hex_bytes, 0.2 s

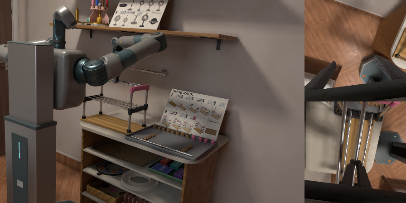R -219 296 1837, 0 100 0, -55 0 -84, 12. L -704 342 2000, 0 100 0, 99 0 -13, 128. Base. Camera 602, 2 22 98, 100 -8 0

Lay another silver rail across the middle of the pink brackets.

8017FA800800800800C87800800800800800800000800800800
